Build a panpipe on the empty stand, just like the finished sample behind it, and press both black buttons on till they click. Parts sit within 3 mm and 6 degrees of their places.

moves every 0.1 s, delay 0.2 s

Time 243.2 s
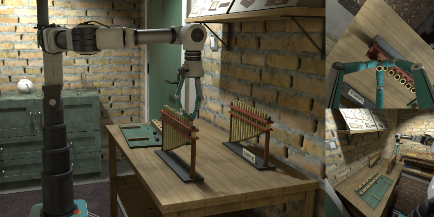C512 R527582569500600501452499588008t500489699i509505699m491505699e434514565

Rt500499500i501500500m499500500
Rt500499500i501501500m499500500
Rt500498500i501501500m498501500
R499500501t500498500i502501500m498501500
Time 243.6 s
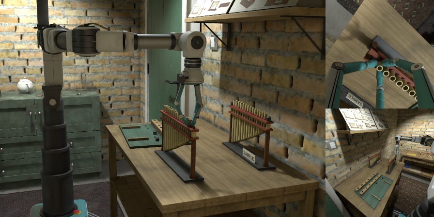C512 R526587569500600501452499588011t500488699i510505700m490506699e433515565

Rt500497500i503502500m497502500
Ri504502500m497502500
hold
Rt500499500
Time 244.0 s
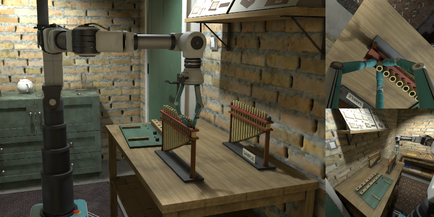C512 R527588569500600501452499588016t500485699i512507700m488507699e433515565

hold
hold
R498491501
R498481503t500497500i503502500m497502500
R496470509t500495500i504503500m495503500
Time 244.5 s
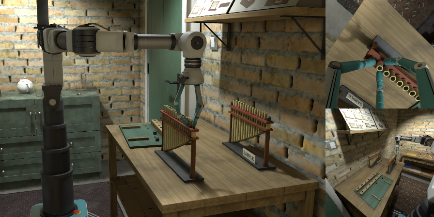C512 R527588569500600501452499588021t500483699i515508700m486508699e434515565

R493465517
R489469529500499500500i502501500
R486478541500498500500e498492500
R482490553500497500500e497494499
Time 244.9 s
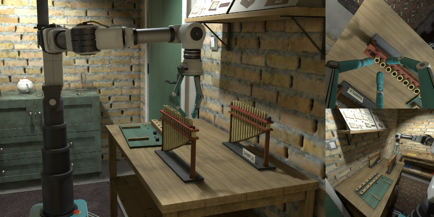C512 R526578572500600501452499588031t500478699i518511700m481511700e433514565

R480497562500497500500e500495500
R478503568500497500500
R477505570500497501500
R477506570500497501500
